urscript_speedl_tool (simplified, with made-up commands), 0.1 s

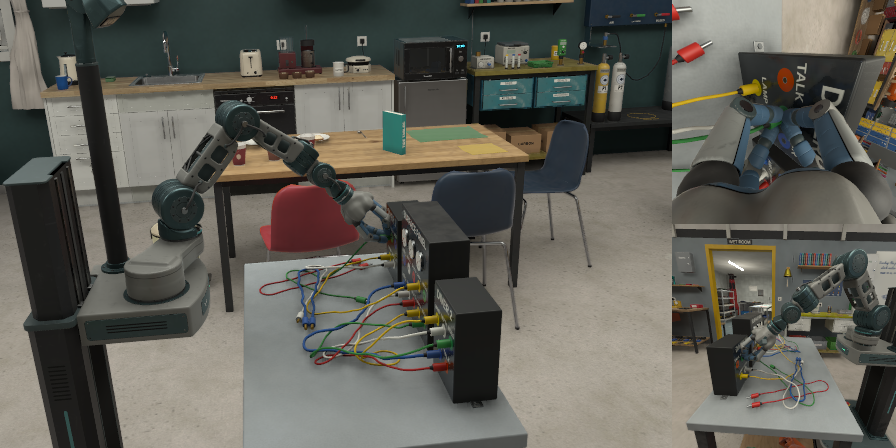R 121 712 1843, 69 72 10, 60 -49 -63, 2, tips 0 -14 155, 9 0 153, 0 7 153, -24 0 159. Base. Camera 862, -1 35 94, 100 3 0

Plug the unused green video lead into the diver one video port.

speedl(in_tool([-0.004, -0.006, -0.006, 0.04, -0.04, 0.02]), a=5)
rq_move(255)
set_thumb([0.000, -0.157, 0.073])
set_index([0.195, 0.000, 0.115])
set_middle([0.000, 0.206, 0.115])
set_ring([-0.203, 0.000, 0.126])
set_base([0.000, 0.000, 0.00])
